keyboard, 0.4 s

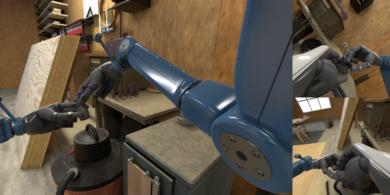R -250 170 556, -54 75 -38, -45 12 89, 18, tips 22 46 176, 34 84 178, 8 86 178, -14 60 80, -31 59 73. L -252 217 551, 100 -6 -6, -6 0 -100, 33, tips 23 -40 177, 33 -95 178, 8 -93 177, -15 -61 80, -31 -59 72. Camera 345, 1 26 97, 100 -3 0

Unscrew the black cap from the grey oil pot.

R> w1 k1 q5 x15 ring 0 1 -1 little -1 1 -1 L> w1 i1 e5 x15
